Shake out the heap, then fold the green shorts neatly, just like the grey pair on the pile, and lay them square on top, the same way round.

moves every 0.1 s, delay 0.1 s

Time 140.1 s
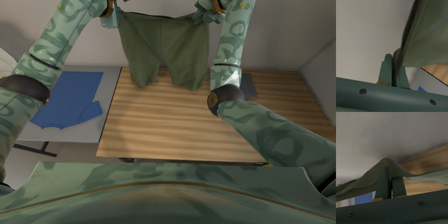C561 R529566391465564568587549499005e539573295 L455565396512555582501583444004e408565299

R500531470496497497500e502527480 L499530470497500500500
R499531469496496497500e503527478 L499530469
R499530468497496497500e503525477 L499529469498500500500
R500531467497496497500e503525475 L499529469498500500500
R500531467496496497500e507524475 L499529469497500500500
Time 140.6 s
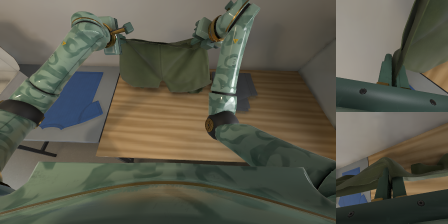C561 R528582376465570562590544502005e540587284 L454581380512558581501581441004e400575288

R499531468496496497500e511523475 L499529469
R499531468496496497500e513522474 L499529469497500500500
R499530468496495497500e513520473 L499529469497500500500
R500531467497494497500e515519472 L499530469497500500500
R500531467497494497500e514518471 L499529469497500500500
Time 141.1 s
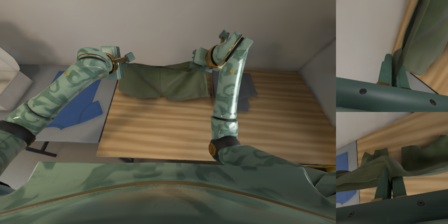C561 R527600357464576554592539507005e546601267 L454599362512562578501578437004e393583273

R499531467496494497500e511516471 L499529469496500500500
R499530468496494497500e512513472 L499529470496500500500
R499530468497494497500e512512471 L499529470496500501500
R500529469497494497500e509510470 L499528469496500501500
R500529468497494497500e506508470 L499528469496500500500
